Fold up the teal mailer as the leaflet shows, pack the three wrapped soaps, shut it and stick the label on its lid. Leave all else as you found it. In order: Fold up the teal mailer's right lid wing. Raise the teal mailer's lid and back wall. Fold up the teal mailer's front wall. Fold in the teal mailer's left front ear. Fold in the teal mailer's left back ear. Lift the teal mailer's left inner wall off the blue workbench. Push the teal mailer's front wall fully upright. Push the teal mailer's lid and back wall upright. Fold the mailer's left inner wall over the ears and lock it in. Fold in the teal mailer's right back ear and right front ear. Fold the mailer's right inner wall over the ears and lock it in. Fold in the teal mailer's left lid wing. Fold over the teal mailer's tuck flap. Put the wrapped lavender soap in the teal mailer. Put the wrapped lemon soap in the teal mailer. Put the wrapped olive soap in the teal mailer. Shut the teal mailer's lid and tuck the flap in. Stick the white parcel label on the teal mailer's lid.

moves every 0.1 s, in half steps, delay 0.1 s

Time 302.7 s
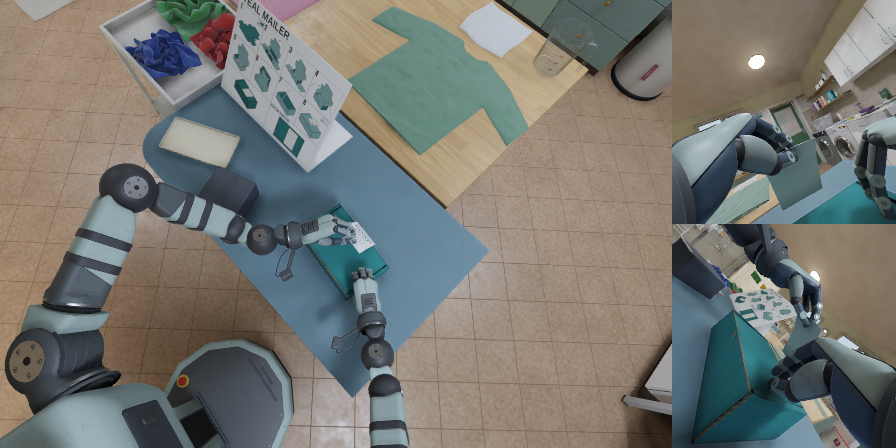C570 R525716293494581559492441580002t513532604i518547605m503547605r490548602e528653188 L520693310584553490447576463000t512464604i519456605m504456605r492464547e413649320

hold
L500500500
Lt498488495
L498500500
hold
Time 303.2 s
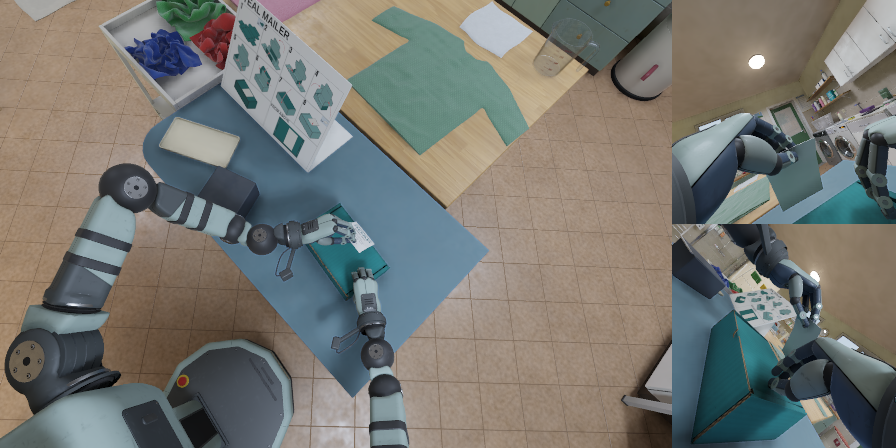C570 R525716293494581559492441580002t513532604i518547605m503547605r490548602e528653188 L520693310584553490447576463000t512464604i519456605m504456605r492464547e413649320

hold
L500498498
L500500494498500498500
L499504490496502496500
L501510486494504496500
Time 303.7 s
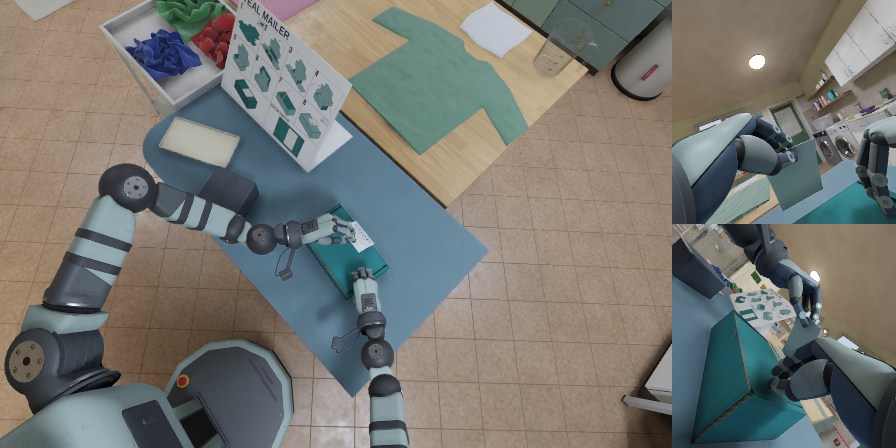C570 R525716293494581559492441580002t513532604i518547605m504547605r490548602e528653188 L520694310584553490448577462000t512464604i519456605m504456605r492464547e413650320

L501510486494506494500
L501510488
L499514492498504498500
Rt499492502 L500514494498502498500
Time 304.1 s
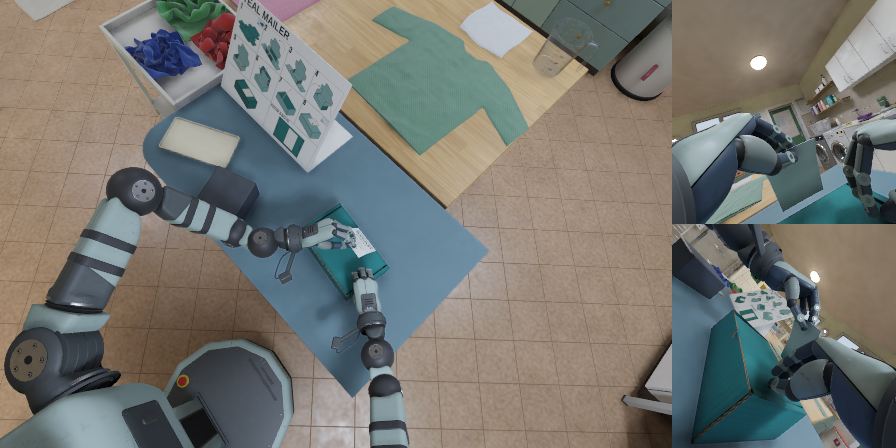C570 R525716293494581559492441580002t513532604i518547605m504547605r490548602e528653188 L520696308585550485449577461000t512464604i519456605m504456605r492464547e415654320

L498516496
L494518494
L487520491
L483522487
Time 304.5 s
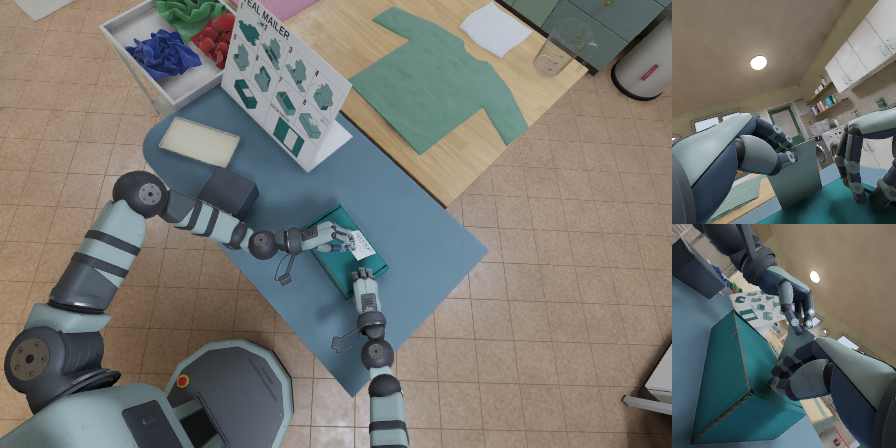C570 R525716293494580559492441580002t513532605i518547605m503547605r490548602e528653188 L519700306586549484449577461000t512464604i519456605m504456605r492464547e416657320

Rt498492501 L481522485
L483524485
L483526487
L485528489
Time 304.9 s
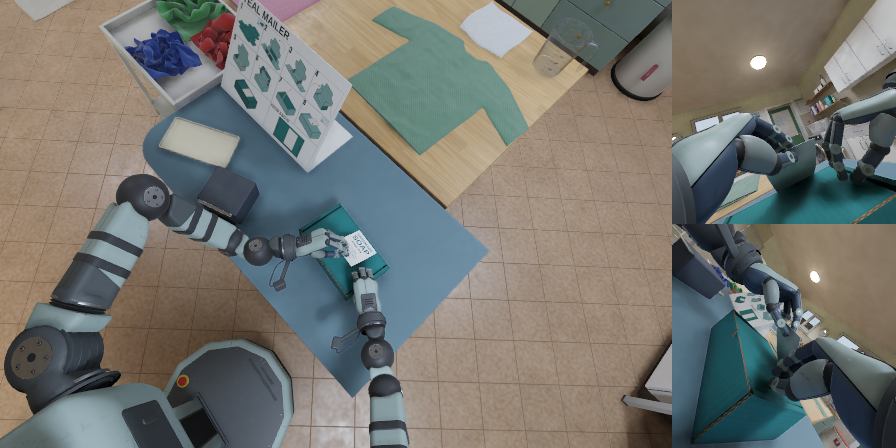C570 R525716293494581559492441580002t513532604i518547605m504547605r490548602e528653188 L516705304586549484449577461000t512464604i519456605m504456605r492464547e416661320

L487530489
L489530491
L489530493e498528498
L492524495
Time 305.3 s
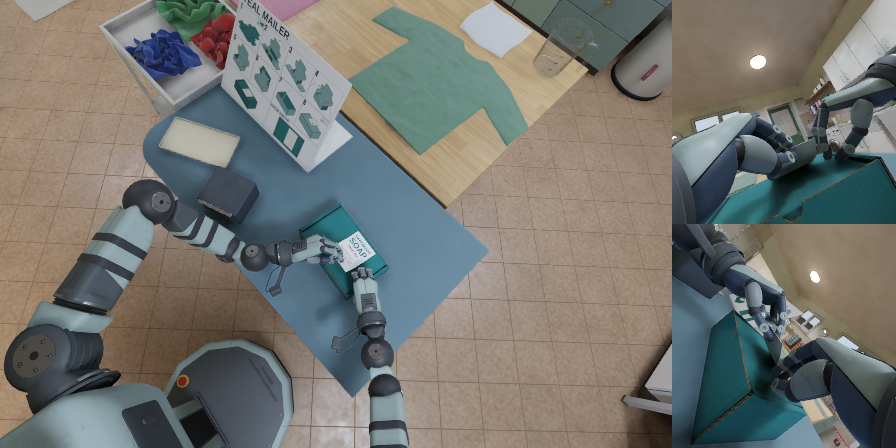C570 R525716293494581559492441580002t513532604i518547605m503547605r490548602e528653188 L513711302586549484449577461000t512464604i519456605m504456605r492464547e416666319

hold
hold
hold
R500484498 L498502498
